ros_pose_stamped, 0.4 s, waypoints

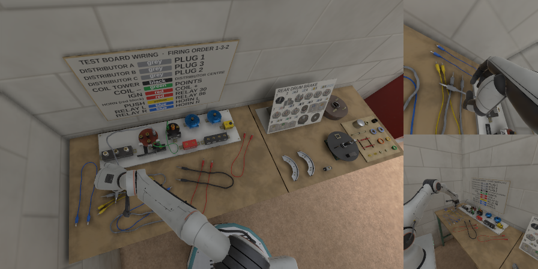R 550 657 77, 16 6 -99, 22 97 9, 11, tips 24 44 154, 25 90 157, 8 62 106, -14 57 94, -30 55 85. Base. Camera 360 365 989, 43 -14 -89, -9 -99 11
pose: {position: {x: 0.5500, y: 0.6569, z: 0.0771}, orientation: {x: 0.114, y: 0.990, z: 0.038, w: 0.078}}
gripper: {position: 0.0109}
thumb: {thumb_x: 0.0240, thumb_y: 0.0439, thumb_z: 0.1544}
index: {index_x: 0.0250, index_y: 0.0900, index_z: 0.1569}
middle: {middle_x: 0.0083, middle_y: 0.0622, middle_z: 0.1058}
ring: {ring_x: -0.0138, ring_y: 0.0568, ring_z: 0.0939}
little: {little_x: -0.0304, little_y: 0.0554, little_z: 0.0848}
base: {forward: 0.0000, left: 0.0000, turn_left: 0.000}

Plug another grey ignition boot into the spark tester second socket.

pose: {position: {x: 0.5242, y: 0.6697, z: 0.0133}, orientation: {x: 0.064, y: 0.996, z: 0.050, w: 0.040}}
thumb: {thumb_x: 0.0240, thumb_y: 0.0437, thumb_z: 0.1544}
index: {index_x: 0.0240, index_y: 0.0898, index_z: 0.1568}
middle: {middle_x: 0.0082, middle_y: 0.0623, middle_z: 0.1058}
ring: {ring_x: -0.0139, ring_y: 0.0568, ring_z: 0.0939}
little: {little_x: -0.0295, little_y: 0.0555, little_z: 0.0848}
base: {forward: -0.0002, left: 0.0001, turn_left: 0.000}
